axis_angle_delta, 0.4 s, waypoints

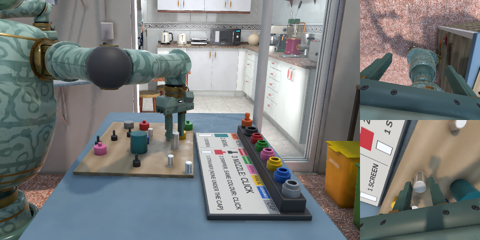R 196 -546 64, 0 -1 -100, -85 53 0, 34. L 440 130 231, 0 0 -100, 0 -100 0, 110. Base. Camera -651 -842 384, 91 30 -30, 32 -95 1

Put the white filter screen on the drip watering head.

right position: 0.0 0.0 -0.4; rotation: -0.45 -0.78 0.44 0.1
left position: 0.0 0.0 0.0
